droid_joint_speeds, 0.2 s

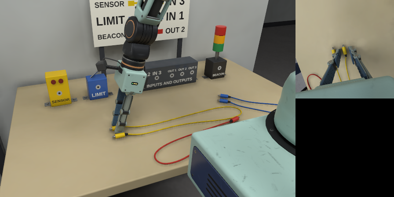R joints 4 51 20 109 -2 19 -78, 479 177 824, 1 27 -96, 100 -2 1, 32. Torso joints 421. Base. Camera -132 315 1250, 82 -31 -48, -36 -93 0

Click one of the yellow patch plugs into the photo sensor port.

[0.00, 0.00, 0.00, 0.00, 0.00, 0.00, 0.00, 1.00, 0.000, 0.000, 0.000, 0.00]
